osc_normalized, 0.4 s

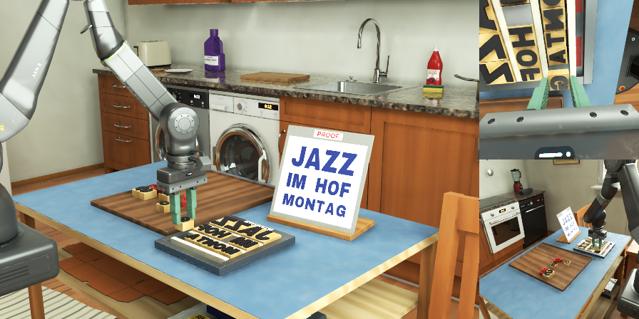R 429 -230 68, 0 0 -100, -100 0 0, 33. Base. Camera -381 -1232 530, 68 69 -25, 71 -71 -1

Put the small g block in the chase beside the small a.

[0.001, -0.012, -0.081, 0.000, 0.000, 0.000, 0.49, 0.000, 0.000, 0.000]
